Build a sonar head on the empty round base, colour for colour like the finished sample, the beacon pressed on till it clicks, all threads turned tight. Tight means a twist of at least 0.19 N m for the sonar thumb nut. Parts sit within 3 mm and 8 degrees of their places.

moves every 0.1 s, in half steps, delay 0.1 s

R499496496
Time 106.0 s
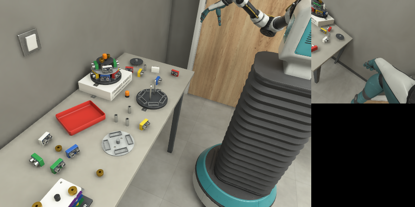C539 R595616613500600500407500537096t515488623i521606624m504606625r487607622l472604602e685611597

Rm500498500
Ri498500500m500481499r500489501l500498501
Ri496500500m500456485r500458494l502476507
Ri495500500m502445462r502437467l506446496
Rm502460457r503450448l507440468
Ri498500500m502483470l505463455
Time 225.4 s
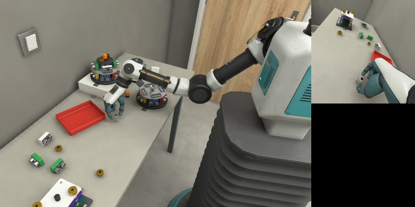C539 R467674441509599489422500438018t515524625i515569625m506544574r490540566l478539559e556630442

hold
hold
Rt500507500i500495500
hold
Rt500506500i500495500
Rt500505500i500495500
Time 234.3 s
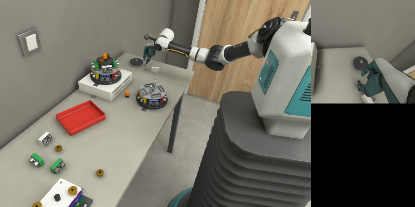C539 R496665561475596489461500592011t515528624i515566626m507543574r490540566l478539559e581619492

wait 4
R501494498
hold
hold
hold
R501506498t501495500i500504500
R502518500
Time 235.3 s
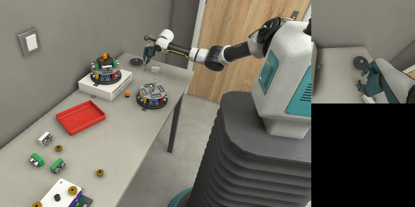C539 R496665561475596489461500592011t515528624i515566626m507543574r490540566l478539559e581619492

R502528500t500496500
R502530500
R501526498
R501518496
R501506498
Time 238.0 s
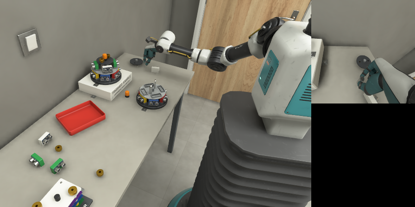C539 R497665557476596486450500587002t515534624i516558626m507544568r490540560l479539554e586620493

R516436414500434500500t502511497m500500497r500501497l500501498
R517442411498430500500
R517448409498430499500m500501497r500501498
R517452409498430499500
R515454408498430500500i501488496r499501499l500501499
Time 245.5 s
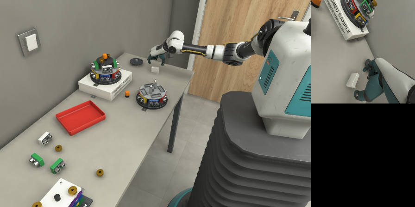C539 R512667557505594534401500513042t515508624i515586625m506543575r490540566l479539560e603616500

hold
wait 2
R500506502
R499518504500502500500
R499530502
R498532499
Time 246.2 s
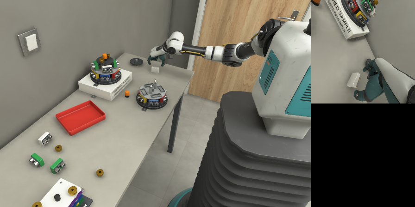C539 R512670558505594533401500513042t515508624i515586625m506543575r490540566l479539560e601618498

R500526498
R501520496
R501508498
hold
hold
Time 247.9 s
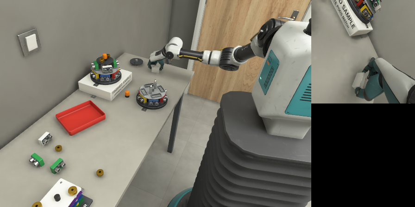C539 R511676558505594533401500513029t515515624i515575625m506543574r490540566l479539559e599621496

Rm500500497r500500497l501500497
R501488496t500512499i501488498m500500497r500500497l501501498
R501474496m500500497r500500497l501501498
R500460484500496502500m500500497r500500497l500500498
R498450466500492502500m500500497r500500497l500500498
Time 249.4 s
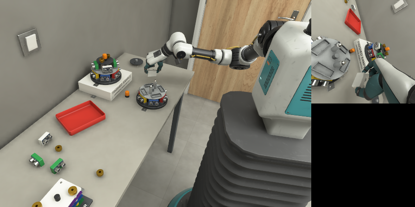C539 R505655510491594533404500473028t515516625i515574625m506545563r490543556l478542551e611620497

R492502432500484500500
R493508454498488500500
R496510476
R500506490
hold
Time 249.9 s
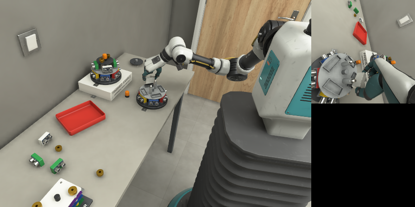C539 R503656497487594531407500462029t515516625i515574625m506545562r490543556l478542551e608629487

hold
hold
R500496498
hold
R498498500
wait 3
R501498494509500504500
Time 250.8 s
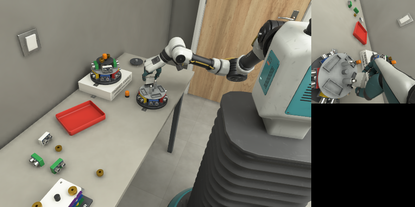C539 R503657498487594531407500462029t515516625i515574625m506545562r490543556l478542551e608630487

R502500489519502510500
R503504487524502513500
R503504489524502513500
R504506491522500513500
R502506493518500514500
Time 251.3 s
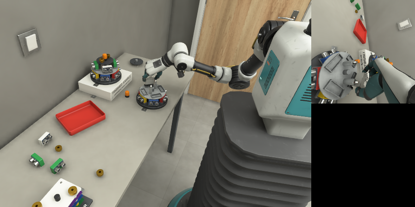C539 R503658496481588544407498463029t515516625i515574625m506545562r490543556l478542551e610636478

R503506495511500510500t501513498
R501504498
R503502495
R507500494
R501498498492500492500
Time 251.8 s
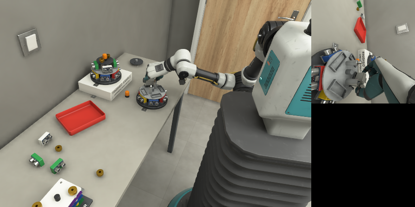C539 R504659496475582551407494463028t515517624i515575625m506545562r490543556l478542551e614639472

R495498503482500484500
R491500506479500480500
R492504508482500484500
R495506505487502489500
R499506502492502494500
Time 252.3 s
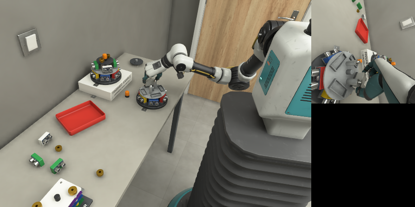C539 R503660497485590540407501463028t514517624i515575625m506545562r490543556l478542551e608636479

Rt503512498
hold
hold
Rt500506499i500494499
Rt499500500i500500501
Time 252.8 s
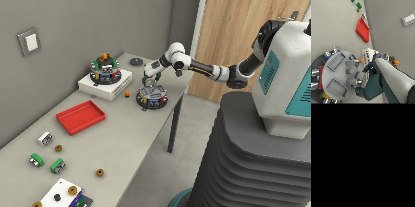C539 R503661497488592537407502464028t516517624i515575625m506545562r490543556l478542551e607635480

Rt500498500i500502500
Rt500496500i500504500
Rt500494500i500506499m500499503r500499502l500499501
Rt500496500m500499506r501497503l501498505
Rt500499500r500499505l500499503
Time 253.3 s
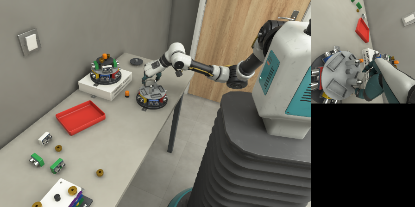C539 R503661497487592537407502464035t515512624i515580625m506545563r490543556l478542551e607635480

Rm500500506r500499503l501498503
R498488499m500500506r500500502l501498503
R497472497r500501504
R483458498500492502500m500500503r500501504l500500502
R462452497502482501500r500500502
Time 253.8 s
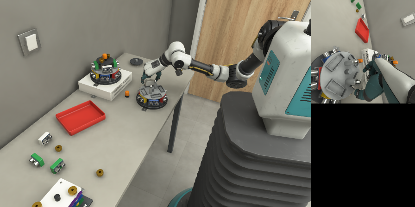C539 R503659497487592537407502464037t515511624i515582625m506544573r490541562l479538557e606635480

R441460496505472503500r500499501l500500501
R429478495505466505500r500499501l500500501
R433496496505468505500
R448502496505474503500r500500501l500501501
R468502495502484501500
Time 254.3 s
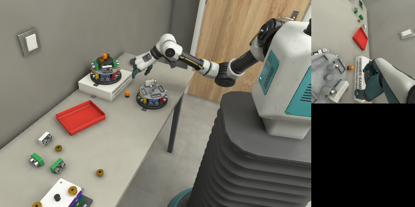C539 R489652497476590536417501444037t515511624i515582625m506544574r490541565l478538559e592633479

R487498497
R500496498500498502500l501500500
hold
hold
hold
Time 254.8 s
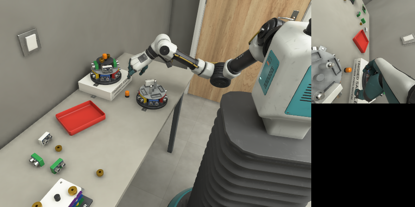C539 R484653496473589535422501437037t515511624i515582625m506544574r490541566l479539559e587633478

hold
B502502502
B507509507
B515519514
B523529521
B530537527
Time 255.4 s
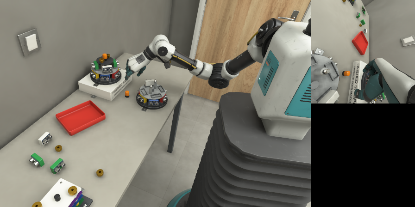C539 R480653491471589534423500436037t515511624i515582625m506544574r490541566l479539559e582633474

B534544532
B537548535
B539551538
B538550537
B537548536
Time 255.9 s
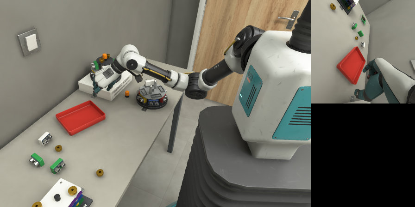C539 R446653452468589531432501427037t515511624i515582625m506544574r490541566l479539559e551633448

B533543532
B529537528
B523529522
B516519515
B507509507
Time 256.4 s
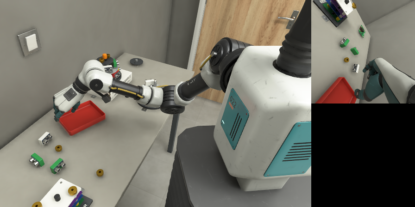C539 R421653412465589528440501420037t515511624i515582625m506544574r490541566l479539559e526633422

hold
hold
hold
hold
hold
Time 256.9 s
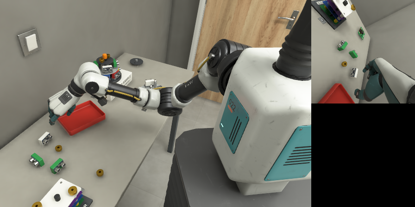C539 R419653410464589527441501419037t515511624i515582625m506544574r490541566l479539559e524633419

hold
hold
hold
R491504496500494502500t500498500i500502500
R475512492501486504500t500497500i500503500
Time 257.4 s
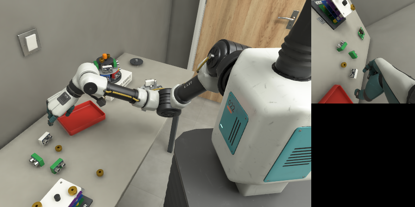C539 R419653409464589527441501419037t515511624i515582625m506544574r490541566l479539559e523633419

R455520486503478503500
R444528483503472505500
R440536482501468506500
R445540487501470506500
R463536491501480504500
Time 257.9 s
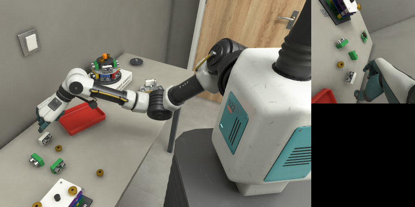C539 R407660405456588520459500409041t515509624i515585625m506544574r490541566l479539559e513631412

R482532492501490504500
R495518497
hold
hold
hold
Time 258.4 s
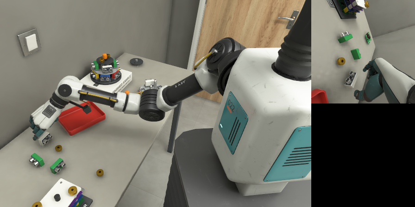C539 R401667404453587516468500405041t515509624i515585625m506544574r490541566l479539559e507629408

hold
R500506502500498500500
R499518504500496500500
R499528504
R500530500
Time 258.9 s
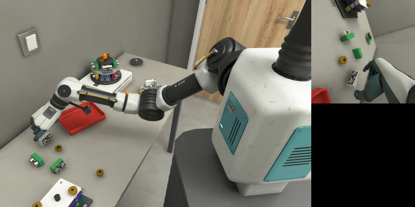C539 R400670405452587515469500405041t515509624i515585625m506544574r490541566l479539559e507628408

R503528497
R503518497
R504508499
R502500500
hold
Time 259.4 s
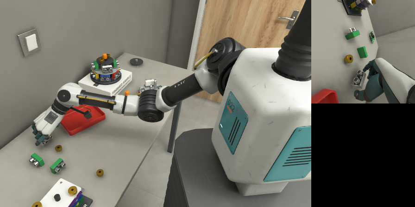C539 R401676405452587515469500405041t515509624i515585625m506544574r490541566l479539559e506629407

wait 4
R503496497
hold
hold
hold
Rt500505500i500494500
hold
Rt500505500i500494500
Rt500504500i500495500
Rt500503500i500495500
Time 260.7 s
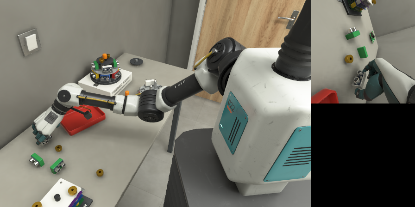C539 R401676405452587515469500405034t515513624i515579625m506544574r490541566l479539559e506629407

Rt500503500i500495500
Rt500499500i500499500
Rt500504500i500497500
Rt501509499i501493499m500500497r500500498l500500498
Rt501512499i501489499r500500497
R504486499m500500497l501500497
R506472501t500512498i501488498m500500497r500500497
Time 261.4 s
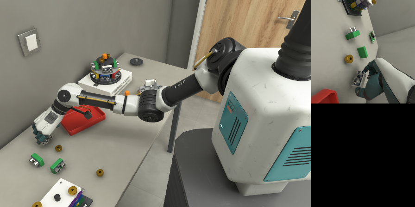C539 R401676405452587515469500405028t515517624i515575625m506544572r490541564l479539558e506629407

R513452503500504500500m500500497r500500497l501501498
R526434504500508500500m500500497l500500498
R539416509500512500500t501512498m500500497r500500497l500500498
R550402512500514500500
R550402512500514500500m500500497r500501497l500501498
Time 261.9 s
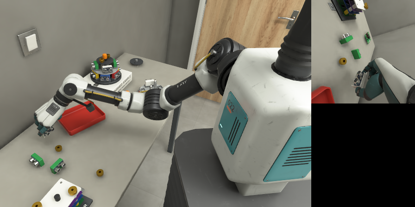C539 R405663406453587518464500407028t515517624i515575625m506544567r490540560l479539554e512630412

R546410511500514500500
R535426508500512500500m500501497l500501498
R526444506500508500500r499501498
R517464502
R508482500
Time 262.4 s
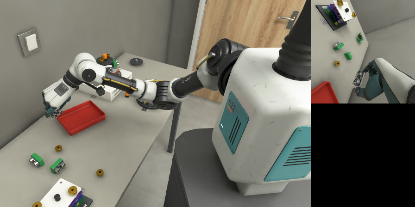C539 R416642410455586523454500411028t515517624i515575625m506545563r490542556l479541551e520627426

Rr500501499l500501499
hold
hold
B500500499
B498499493
B494498480
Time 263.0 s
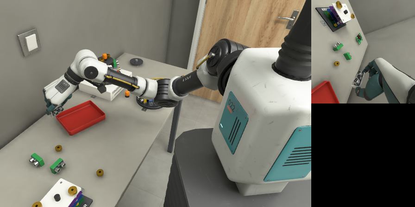C539 R416641410455587523454500411028t515517624i515575625m506545563r490543555l478542550e520627426

B489497465
R506494501500500500500 B485497451
B482496441
B480495434
B478495428
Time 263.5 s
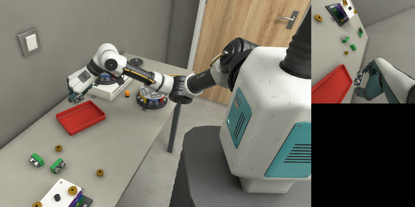C539 R434641433459587529442500419028t515517624i515575625m506545563r490543555l478542550e539627434

B477495427
R501496496 B477495428
B479495433
B482496439
B486497451
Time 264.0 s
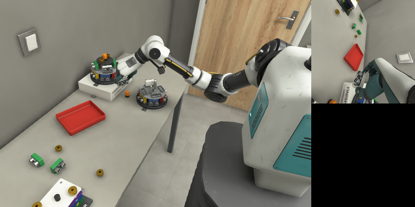C539 R477641468468587539422500437028t515517624i515575625m506545563r490543555l478542550e577627440

B489498464
B493498478
B498499491
hold
hold
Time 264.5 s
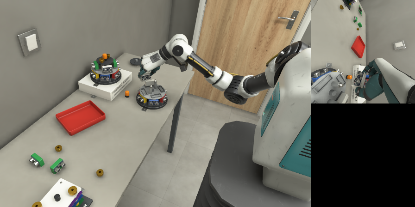C539 R498641479473587542415499447028t515517624i515575625m506545563r490543555l478542550e595627440

hold
hold
hold
R517492494500504500500
R532494488500510500500
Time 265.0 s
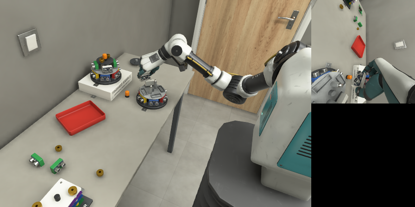C539 R497641479473587542415500447028t515517624i515575625m506545563r490543555l478542550e594627440

R548512484500516500500
R557534482500518500500
R555554482500516500500
R546562485500514500500
R526554489500510500500
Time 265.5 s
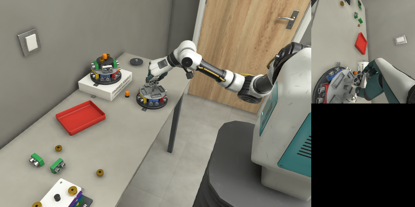C539 R509647476479587545409500458028t515517624i515575625m506545563r490543555l478542550e611626440

R513542495
R503522497
hold
hold
hold
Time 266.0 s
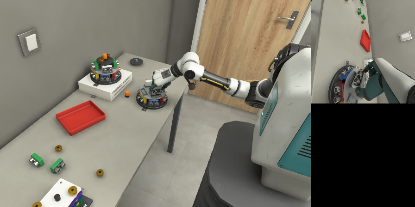C539 R513657475481587546408500462028t515517624i515575625m506545563r490543555l478542550e616629436

hold
hold
R498496499
hold
R498498499
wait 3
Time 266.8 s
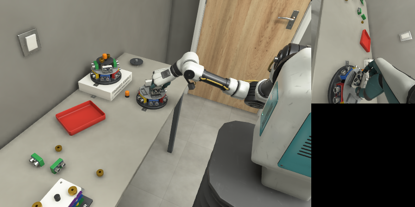C539 R512657475481587546408500462028t515517624i515575625m506545563r490543555l478542550e615629436

R498500500490500492500
R497502503477498483500
R493502504475498481500
R495504503480498484500
R496504501487500491500
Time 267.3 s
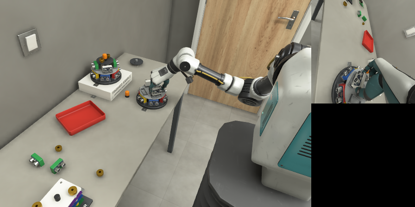C539 R512658476490594533408504461028t515517624i515575625m506545563r490543555l478542550e609628439

R498502500
R496498499
R496498499502500501500
R499500496510500508500
R504504493520500516500
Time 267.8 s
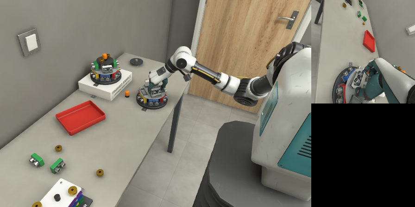C539 R511659476490594532408504460028t515516624i515574625m506545563r490543555l478542550e606629438

R510506489521500518500
R510506489518500516500
R506508492513500511500
R501506496508500506500
R500502498505500503500
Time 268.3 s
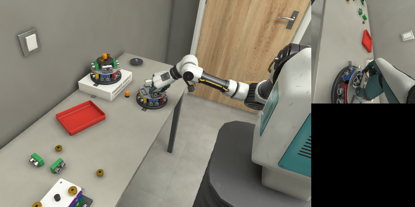C539 R512661475480587544408499461029t515516624i515574625m506545563r490543555l478542550e615630435

hold
hold
Rt500509499i501491499
Rt500503500i501497500
Rt500499500i500501500
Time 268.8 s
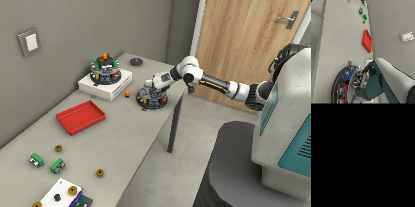C539 R512661475479587545408498461029t515516624i515575625m506545563r490543555l478542550e616631434

Rt500497500i500503500
Rt500495500i499505500
Rt500495500i500507500m500499505r500499504l500498504
Rt500498500i500505500m500499506l500499503
Rm500500506r500498507l501498505
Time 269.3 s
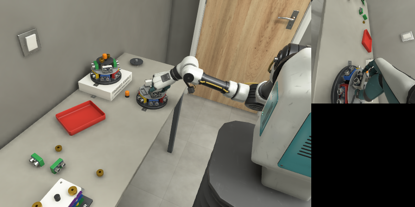C539 R512662475479587545408498461037t515511624i514582625m506544565r490542558l478540553e616631434

R500494498m500500506r500499503
R500480498m500499505r500500502l500500502
R496462493500498500500r500500502l500500502
R480448476496490499500m500500502
R460448456493482496500r500500502
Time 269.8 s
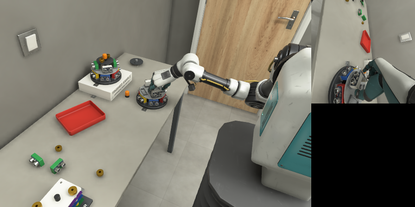C539 R512657474479587545409498460037t515511624i514583625m506543573r490541563l478539557e616629436

R439468435490474492500r500500502l500500502
R422486416485468491500r500500502
R424500416485468491500
R435506427489472490500l501500501
R451510444492478492500
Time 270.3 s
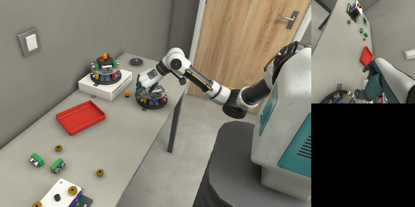C539 R495652456475592530421499439037t515511624i514583625m506544574r490541566l478539559e593636428

R466506461495484495500
R485502479
hold
R501498498500500500500
hold
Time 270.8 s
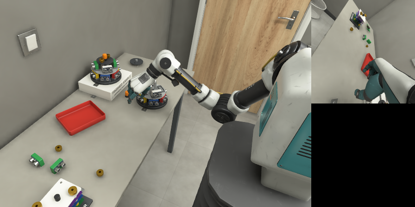C539 R489654449476594525427499432037t515511624i514583625m506544574r490541566l479539560e580638421

hold
B501503500
B504511500
B508523500
B511535500
B514546500
